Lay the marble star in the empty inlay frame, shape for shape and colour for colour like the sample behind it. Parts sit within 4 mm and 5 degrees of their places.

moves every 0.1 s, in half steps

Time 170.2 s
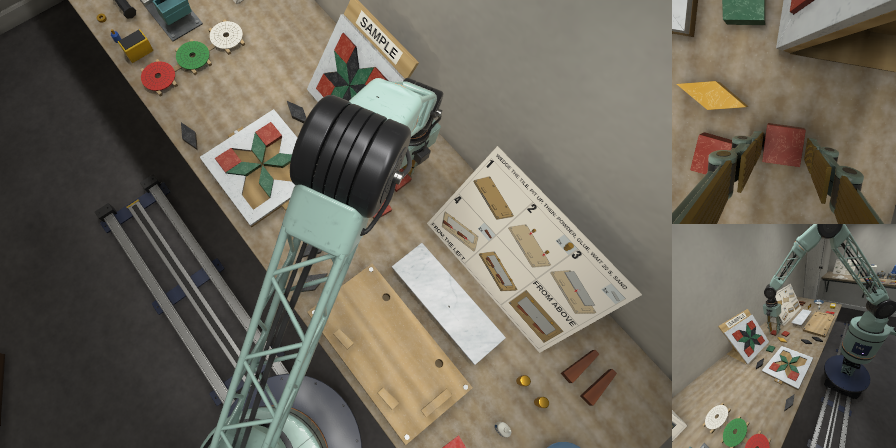C571 R548808391500600500578500562054e511638319

hold
hold
hold
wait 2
R500480500
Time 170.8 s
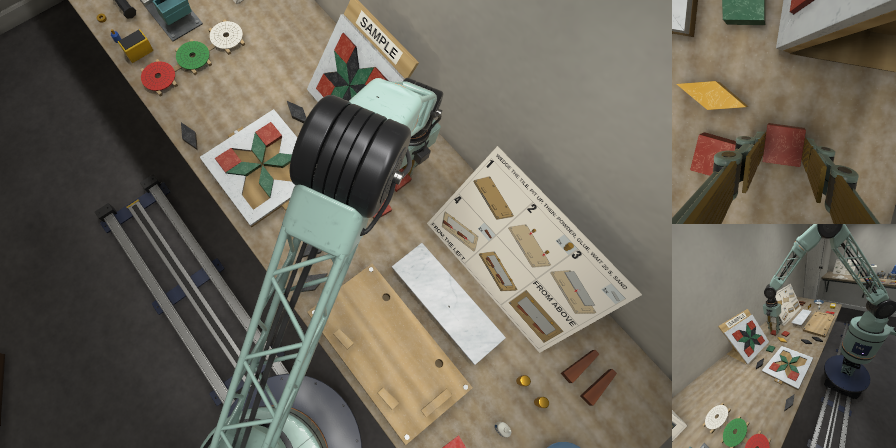C571 R548808391500600500578500562053e511638319

R494460501
R467440503
R433440507500502500500
R404458509
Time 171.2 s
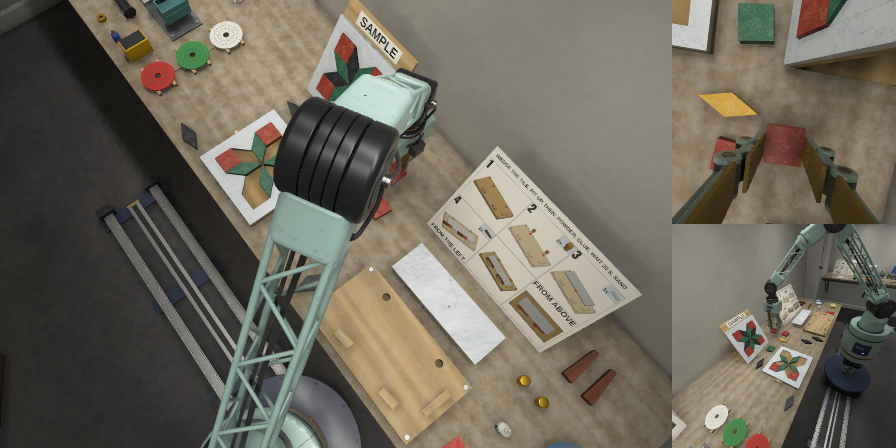C571 R541798392500600501579499562053e505632314

R390482508
R384500509
R384500509
R386500510499502504500
